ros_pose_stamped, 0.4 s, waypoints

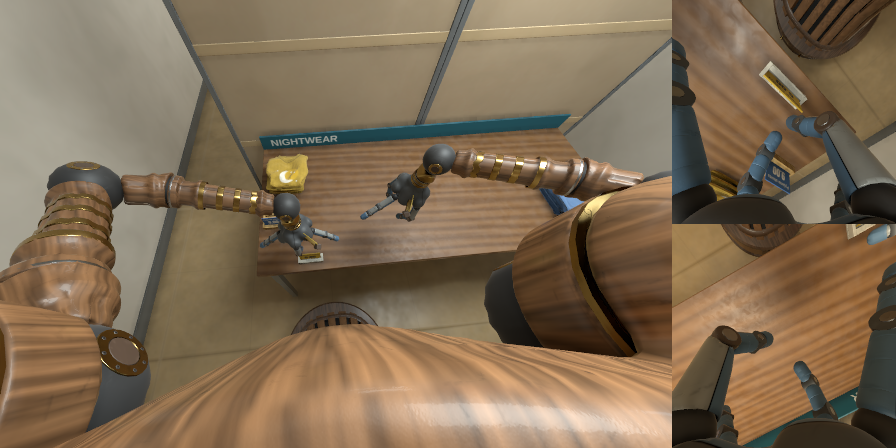R 501 -307 229, 9 17 -98, 96 25 13, 50, tips 0 -35 179, 146 0 158, 0 35 179, -146 0 158. L 453 76 128, 0 0 -100, -100 7 0, 16, tips 0 18 179, 146 0 158, 0 -18 179, -146 0 158. Base. Camera 99 -12 970, 44 -7 -89, -16 -99 0
right_pose: {position: {x: 0.5010, y: -0.3074, z: 0.2291}, orientation: {x: -0.605, y: -0.790, z: -0.095, w: 0.017}}
right_gripper: {position: 0.0499}
right_thumb: {thumb_x: 0.0000, thumb_y: -0.0346, thumb_z: 0.1793}
right_index: {index_x: 0.1460, index_y: -0.0001, index_z: 0.1576}
right_middle: {middle_x: 0.0003, middle_y: 0.0349, middle_z: 0.1790}
right_ring: {ring_x: -0.1458, ring_y: 0.0002, ring_z: 0.1578}
left_pose: {position: {x: 0.4528, y: 0.0755, z: 0.1281}, orientation: {x: 0.683, y: -0.730, z: 0.000, w: 0.002}}
left_gripper: {position: 0.0159}
left_thumb: {thumb_x: 0.0000, thumb_y: 0.0178, thumb_z: 0.1790}
left_index: {index_x: 0.1456, index_y: 0.0000, index_z: 0.1577}
left_middle: {middle_x: 0.0000, middle_y: -0.0177, middle_z: 0.1789}
left_ring: {ring_x: -0.1460, ring_y: 0.0000, ring_z: 0.1576}
base: {forward: 0.0000, left: 0.0000, turn_left: 0.000}

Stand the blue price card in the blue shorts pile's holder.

right_pose: {position: {x: 0.5011, y: -0.3070, z: 0.2291}, orientation: {x: -0.605, y: -0.790, z: -0.094, w: 0.017}}
right_thumb: {thumb_x: 0.0000, thumb_y: -0.0347, thumb_z: 0.1793}
right_index: {index_x: 0.1459, index_y: -0.0001, index_z: 0.1577}
right_middle: {middle_x: 0.0003, middle_y: 0.0350, middle_z: 0.1790}
right_ring: {ring_x: -0.1460, ring_y: 0.0003, ring_z: 0.1576}
left_pose: {position: {x: 0.5737, y: 0.1732, z: 0.1277}, orientation: {x: 0.683, y: -0.730, z: 0.000, w: 0.002}}
left_gripper: {position: 0.0161}
left_thumb: {thumb_x: 0.0000, thumb_y: 0.0181, thumb_z: 0.1789}
left_index: {index_x: 0.1454, index_y: 0.0000, index_z: 0.1581}
left_middle: {middle_x: 0.0000, middle_y: -0.0178, middle_z: 0.1788}
left_ring: {ring_x: -0.1460, ring_y: 0.0000, ring_z: 0.1578}
base: {forward: 0.0000, left: -0.0001, turn_left: 0.000}
